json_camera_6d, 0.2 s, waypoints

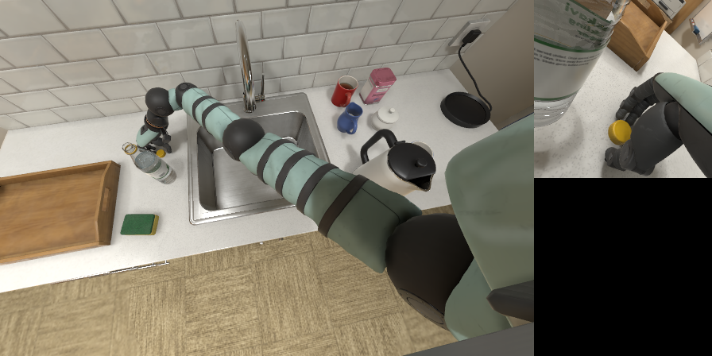R -405 -97 682, 0 37 93, -97 24 -9, 40, tips 15 20 124, 23 74 125, 5 74 125, -13 75 122, -34 75 109. Base. Camera 614, 0 -37 -93
{"arm": {"position": [-0.405, -0.097, 0.682], "rotation": [0.256, 0.897, -0.361, -0.967, 0.239, -0.091], "gripper": 0.040, "thumb": [0.015, 0.020, 0.124], "index": [0.023, 0.074, 0.125], "middle": [0.005, 0.074, 0.125], "ring": [-0.013, 0.075, 0.122], "little": [-0.034, 0.075, 0.109]}, "base": [0.000, 0.000, 0.000]}

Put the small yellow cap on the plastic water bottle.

{"arm": {"position": [-0.406, -0.097, 0.681], "rotation": [0.257, 0.897, -0.360, -0.967, 0.240, -0.092], "gripper": 0.038, "thumb": [0.015, 0.021, 0.124], "index": [0.023, 0.073, 0.125], "middle": [0.005, 0.072, 0.125], "ring": [-0.013, 0.073, 0.122], "little": [-0.034, 0.073, 0.109]}, "base": [0.000, 0.000, 0.000]}
